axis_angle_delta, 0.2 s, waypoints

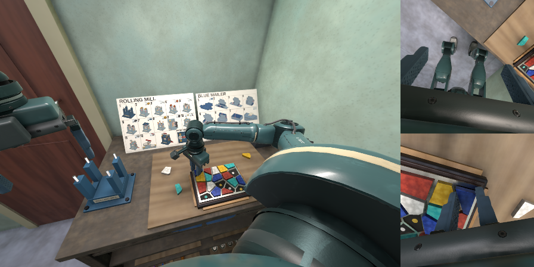R 401 -297 65, 0 0 -100, 100 3 0, 25. L 414 44 336, 0 0 -100, 0 -100 0, 110. Base. Head -41 35. Camera 96 -58 535, 62 -54 -57, -66 -75 0

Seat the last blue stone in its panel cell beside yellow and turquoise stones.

right position: 0.0 0.0 0.2; rotation: 0.00 0.34 -0.94 0.3; gripper: 3.2
left position: 0.0 0.0 0.0
base: 0.0 0.0 0.0
